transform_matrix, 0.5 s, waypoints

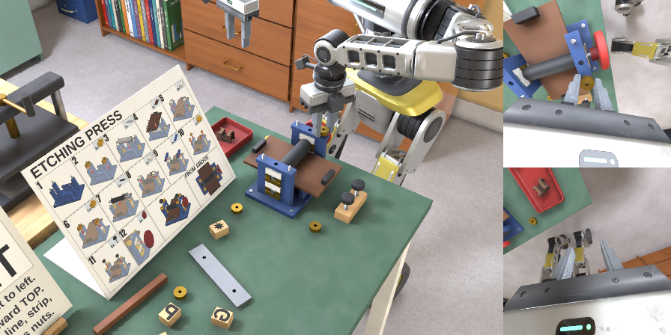R 304 -235 1042, 0 1 -100, 0 -100 -1, 48. L 342 109 972, 0 0 -100, -96 27 0, 24. Base. Camera 1111 743 1761, -48 -55 -68, -75 66 0
right matrix: 1.000 -0.001 0.000 0.304 -0.001 -1.000 0.005 -0.235 0.000 -0.005 -1.000 1.042; gripper: 0.048
left matrix: -0.273 -0.962 0.004 0.342 -0.962 0.273 0.001 0.109 -0.002 -0.004 -1.000 0.972; gripper: 0.024
base: 0.000 0.000 0.000

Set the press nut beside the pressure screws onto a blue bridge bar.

right matrix: 1.000 -0.001 0.000 0.305 -0.001 -1.000 0.005 -0.235 0.000 -0.005 -1.000 1.042
left matrix: -0.987 -0.163 0.003 0.342 -0.163 0.987 -0.002 0.110 -0.002 -0.003 -1.000 0.970; gripper: 0.000
